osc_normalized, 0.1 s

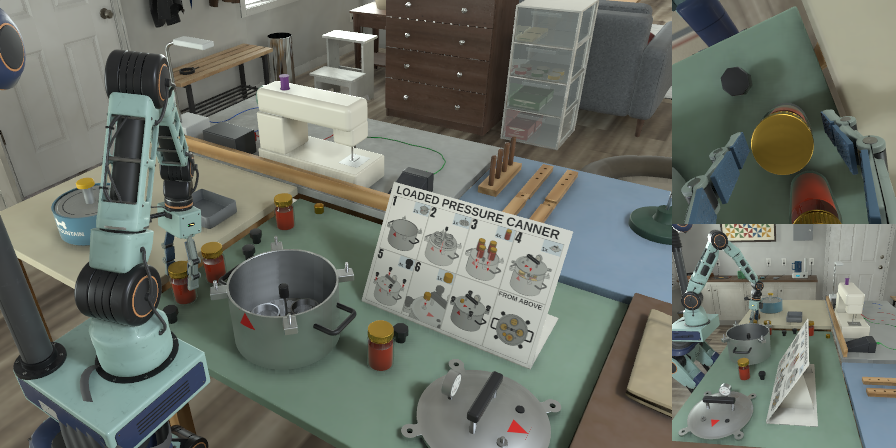R 322 217 836, -17 2 -99, 15 99 -1, 84. Base. Camera -410 -775 1692, 69 49 -53, 56 -83 -4

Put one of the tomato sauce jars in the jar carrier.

[0.000, 0.000, 0.000, 0.000, 0.000, 0.000, 0.35, 0.000, 0.000, 0.000]
